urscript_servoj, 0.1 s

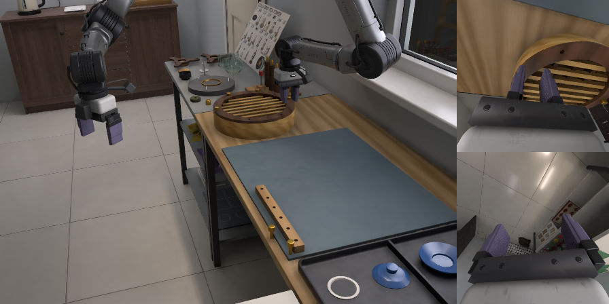R joints 45 14 -59 71 44 -89 45, 558 -85 198, 0 0 -100, 0 100 0, 94. L joints -4 34 -109 120 -14 -89 -23, -90 111 111, -1 0 -100, 77 -64 -1, 28. Torso joints 549. Base. Camera 1213 772 669, -72 -51 -46, -56 83 -4
servoj([0.7872, 0.2479, -1.0291, 1.2457, 0.7693, -1.5574, 0.7878]) # right
rq_move(0) # right
servoj([-0.0619, 0.5942, -1.9030, 2.0990, -0.2368, -1.5502, -0.4041]) # left
rq_move(179) # left
set_torso([0.549])
set_base([0.000, 0.000, 0.0000])

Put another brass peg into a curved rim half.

servoj([0.7872, 0.2476, -1.0290, 1.2444, 0.7697, -1.5568, 0.7871]) # right
servoj([0.0311, 0.6837, -1.8633, 2.1653, -0.1489, -1.5004, -0.4523]) # left
set_base([0.000, 0.000, 0.0002])
